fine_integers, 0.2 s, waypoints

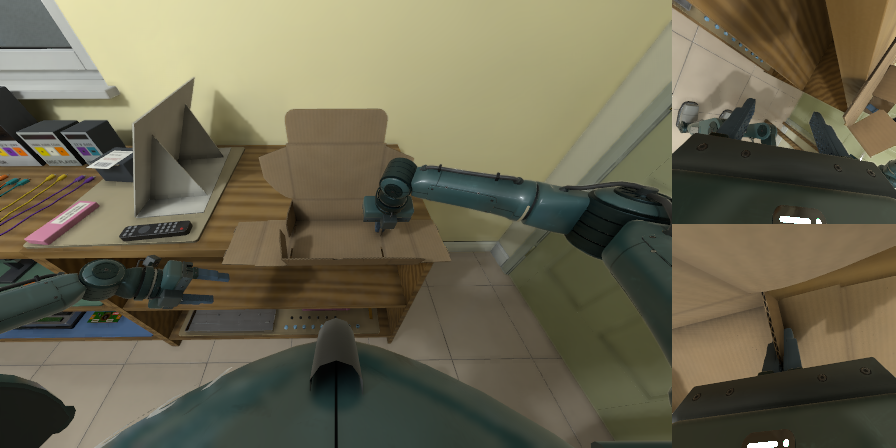R 539 -120 820, 30 0 -95, 0 -100 0, 2. L 394 304 746, 29 -66 -69, 30 -62 72, 77. Base. Head 0 45. Camera 110 1 1262, 71 0 -71, 0 -100 0
53901,-12006,82018,-31051,-71,-4721,231,39429,30435,74622,22839,5081,1973,7684,0,0,0,7,7864

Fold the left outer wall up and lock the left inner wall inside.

53921,-12208,81530,-31133,-108,-4328,29,41621,29657,73582,22910,5128,2059,7684,4,-6,-1,-2,7863
